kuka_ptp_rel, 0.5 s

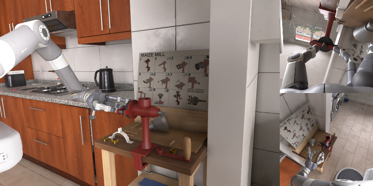R joints -39 58 -10 85 -94 115 6, 601 56 159, 7 -98 -17, 98 10 -18, 45, tips 0 -35 176, 30 124 157, 0 33 178, -30 122 159. Torso joints 796. Base. Camera 10 -628 389, 73 66 -18, 66 -75 -4

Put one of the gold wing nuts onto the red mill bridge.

PTP_REL {A1 3.91, A2 -1.81, A3 3.11, A4 -4.59, A5 6.46, A6 -1.45, A7 -20.46}
